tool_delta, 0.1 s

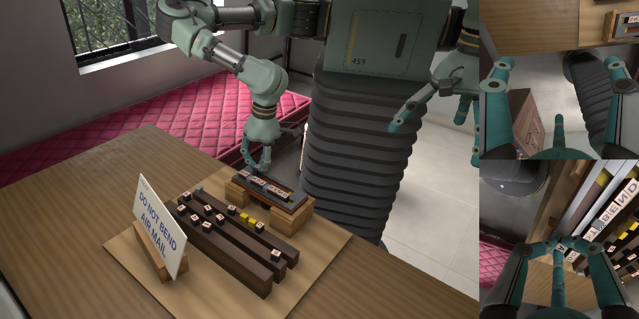R 54 537 736, -5 100 -2, -67 -4 -74, 11, tips 0 -12 147, 13 5 148, -13 5 148. L 367 314 527, 0 100 0, -95 0 30, 142, tips 0 82 147, 71 -41 147, -71 -41 147. Base. Camera 659, 0 58 82, 100 0 0

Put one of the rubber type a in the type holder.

R500496503501499501489t500500500i493499498m507499498 L500500500500500500500
